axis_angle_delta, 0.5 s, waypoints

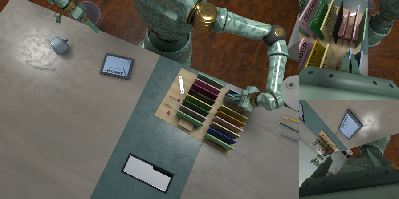R 415 -188 986, -12 62 -77, -28 -77 -57, 110. L 279 552 850, 7 -61 -79, -99 -11 0, 4. Base. Camera 765 429 1991, -20 -17 -96, -59 81 -2

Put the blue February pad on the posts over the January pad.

right position: 0.0 0.0 0.0; rotation: -0.47 0.46 0.76 0.4
left position: 0.7 -1.8 10.6; rotation: 0.85 -0.32 -0.43 0.1; gripper: 0.0
base: 0.0 0.0 0.0
